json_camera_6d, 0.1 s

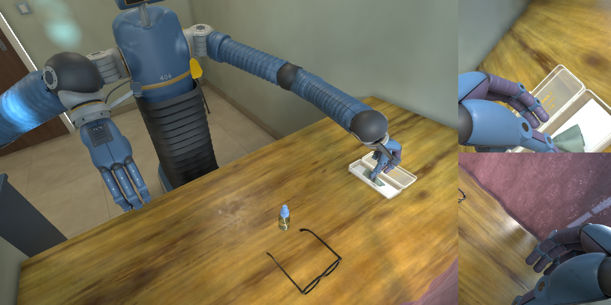R -193 71 508, 12 75 65, 49 52 -70, 70, tips 15 -1 143, 23 84 142, 6 84 142, -10 85 137. L 491 62 797, 12 75 65, -89 36 -26, 39, tips 15 -14 145, 24 -66 143, 6 -69 142, -9 -33 66. Camera 660, -11 -75 -65
{"right": {"position": [-0.193, 0.071, 0.508], "rotation": [0.863, -0.399, 0.310, 0.492, 0.522, -0.697], "gripper": 0.070, "thumb": [0.015, -0.001, 0.143], "index": [0.023, 0.084, 0.142], "middle": [0.006, 0.084, 0.142], "ring": [-0.010, 0.085, 0.137]}, "left": {"position": [0.491, 0.062, 0.797], "rotation": [0.431, 0.549, -0.717, -0.895, 0.363, -0.260], "gripper": 0.039, "thumb": [0.015, -0.014, 0.145], "index": [0.024, -0.066, 0.143], "middle": [0.006, -0.069, 0.142], "ring": [-0.009, -0.033, 0.066]}}

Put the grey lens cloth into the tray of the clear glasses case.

{"right": {"position": [-0.193, 0.071, 0.508], "rotation": [0.863, -0.400, 0.310, 0.492, 0.521, -0.697], "gripper": 0.070, "thumb": [0.015, -0.001, 0.142], "index": [0.023, 0.084, 0.142], "middle": [0.006, 0.084, 0.142], "ring": [-0.010, 0.085, 0.137]}, "left": {"position": [0.489, 0.047, 0.784], "rotation": [0.430, 0.549, -0.717, -0.895, 0.362, -0.260], "gripper": 0.061, "thumb": [0.015, -0.002, 0.144], "index": [0.024, -0.079, 0.142], "middle": [0.006, -0.080, 0.142], "ring": [-0.009, -0.031, 0.071]}}
